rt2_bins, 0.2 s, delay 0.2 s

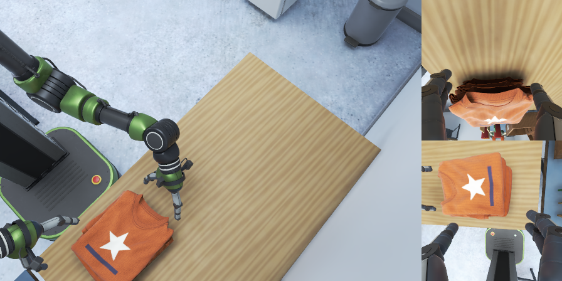R 508 -5 212, 21 19 -96, 8 -98 -17, 113, tips 0 -66 146, 12 65 147, -12 64 147. L 595 265 82, 1 -42 -91, 99 -15 8, 126, tips 0 75 145, 12 -73 147, -12 -74 146. Base. Camera 830 215 1102, -23 26 -94, 74 67 1

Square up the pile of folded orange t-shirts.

0 139 122 129 129 129 129 25 128 128 128 128 128 128 128 128 128 127 126 124 128 130 131 0 128 128 128 128 128 128 128 128 128 128 128 128
